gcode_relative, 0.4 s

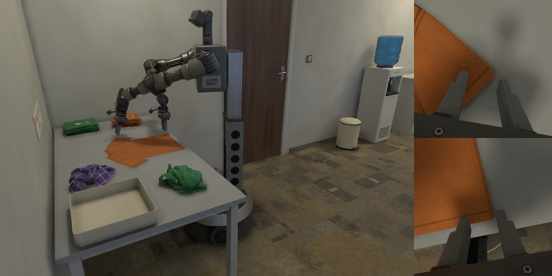R 366 -14 827, 0 0 -100, 38 -93 0, 33. L 684 23 827, 28 13 -95, 38 -93 -1, 37. Base. Camera 205 1849 1454, -7 -93 -36, -100 8 -2

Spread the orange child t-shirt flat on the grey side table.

T1 G91 G1 X-0.9 Y-7.3 Z-25.8
T2 G91 G1 X5.4 Y-1.9 Z-25.6 A-0.2 B-0.3 C0.4 S37.0
